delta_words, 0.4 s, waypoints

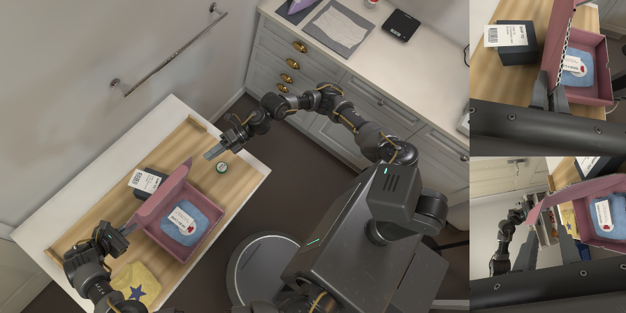R 25 995 449, -78 38 -49, 28 92 28, 29. L -227 1113 229, 49 61 62, 78 0 -62, 5. Base. Camera 2136, 10 91 41, 99 -11 0

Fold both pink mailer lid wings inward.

R right 7 down 17 away 29 tipaway 25 ccw 17 tipleft 10 L right 0 tipaway 0 open 3
